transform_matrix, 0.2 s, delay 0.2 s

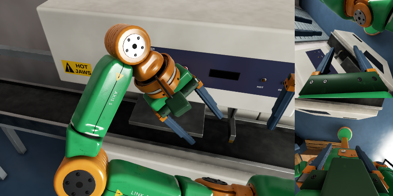R 225 43 1354, 0 0 -100, 0 -100 0, 80. L 196 216 1343, 18 -57 -80, -58 60 -55, 63. Camera -107 247 1677, 72 19 -67, 25 -97 -1
right matrix: 1.000 -0.001 -0.002 0.225 -0.001 -1.000 0.003 0.043 -0.002 -0.003 -1.000 1.354; gripper: 0.080
left matrix: -0.796 -0.579 0.175 0.196 -0.562 0.601 -0.568 0.216 0.224 -0.551 -0.804 1.343; gripper: 0.063

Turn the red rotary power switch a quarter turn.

right matrix: 1.000 -0.002 -0.001 0.225 -0.002 -1.000 0.002 0.043 -0.001 -0.002 -1.000 1.354
left matrix: -0.694 -0.677 0.244 0.212 -0.624 0.396 -0.674 0.230 0.360 -0.620 -0.697 1.341
